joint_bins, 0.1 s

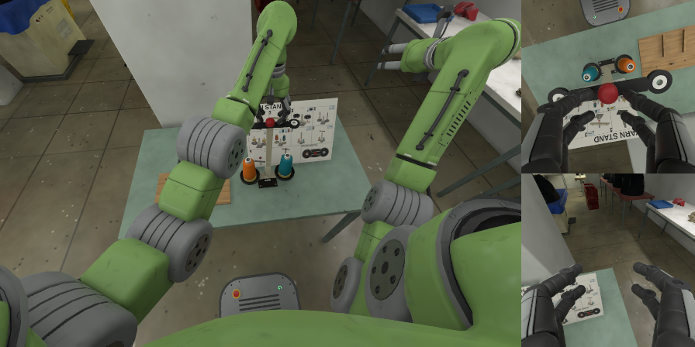R joints 34 0 91 47 49 -98 105, 623 -470 530, 83 -18 -53, -21 -98 0, 71, tips 19 -43 146, 18 44 146, -18 44 147, -18 -44 147. L joints -30 56 44 12 57 -145 -17, 599 -105 386, 0 0 -100, 25 97 0, 41, tips 19 28 147, 18 -29 147, -18 -28 147, -18 28 147. Torso joints 765. Base. Camera 104 -11 838, 53 -6 -85, -12 -99 0

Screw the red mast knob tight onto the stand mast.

128 128 128 128 128 128 128 144 128 128 128 128 128 128 128 128 128 128 128 128 129 125 132 128 130 126 172 83 128 128 128 128 128 128 128 128 128 128 128 128 128 128 128 128
